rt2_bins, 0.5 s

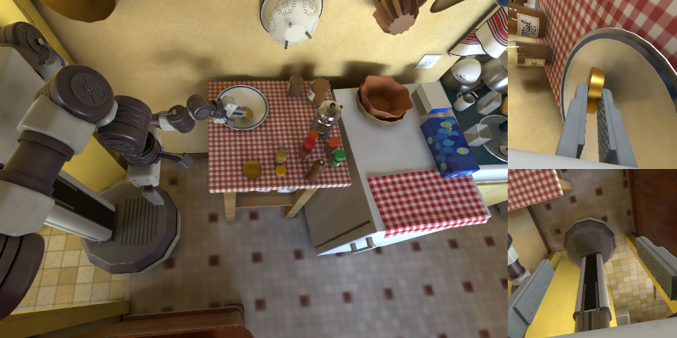R 424 -138 1239, 0 0 -100, 0 -100 0, 104. L 665 275 895, 77 28 -57, -54 -19 -82, 13. Camera 583 -387 1856, 9 39 -92, 99 -7 7

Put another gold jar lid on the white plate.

0 128 128 128 128 128 128 0 128 127 124 126 130 128 178
